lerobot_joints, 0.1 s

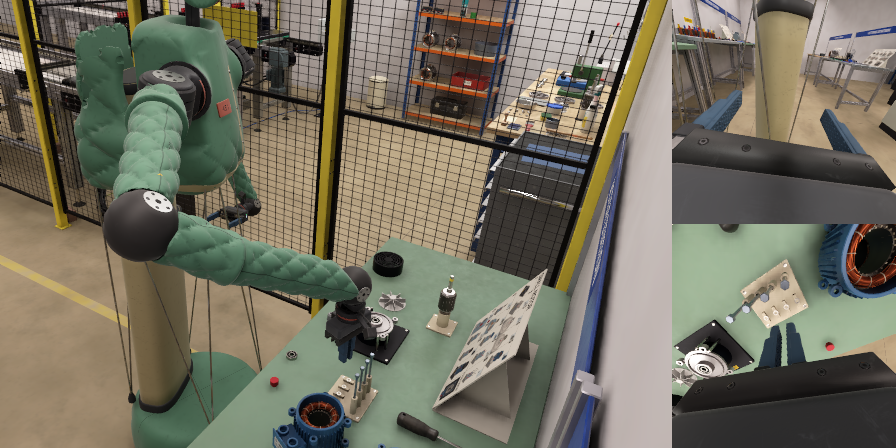R joints 78 73 -111 112 -107 61 -99, 596 -470 150, 1 0 -100, -60 -80 -1, 9. L joints -53 50 -14 98 122 -89 29, -28 353 -3, -38 -92 3, -92 37 -10, 110. Torso joints 911. Base. Camera 656 -1449 1036, -10 88 -47, 99 15 7
{"right_j1.pos": 78.1, "right_j2.pos": 72.8, "right_j3.pos": -111.3, "right_j4.pos": 112.1, "right_j5.pos": -107.3, "right_j6.pos": 61.0, "right_j7.pos": -98.9, "right_grip.pos": 8, "left_j1.pos": -52.7, "left_j2.pos": 49.9, "left_j3.pos": -13.9, "left_j4.pos": 98.4, "left_j5.pos": 121.9, "left_j6.pos": -88.7, "left_j7.pos": 28.9, "left_grip.pos": 100, "t1.pos": 910.6, "forward.pos": 0.0, "left.pos": 0.0, "turn_left.pos": 0.0}

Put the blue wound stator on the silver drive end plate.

{"right_j1.pos": 77.6, "right_j2.pos": 77.6, "right_j3.pos": -110.2, "right_j4.pos": 110.4, "right_j5.pos": -105.2, "right_j6.pos": 60.9, "right_j7.pos": -102.2, "right_grip.pos": 11, "left_j1.pos": -52.6, "left_j2.pos": 49.9, "left_j3.pos": -13.9, "left_j4.pos": 98.4, "left_j5.pos": 122.0, "left_j6.pos": -88.7, "left_j7.pos": 29.0, "left_grip.pos": 100, "t1.pos": 910.6, "forward.pos": 0.0, "left.pos": 0.0, "turn_left.pos": 0.0}
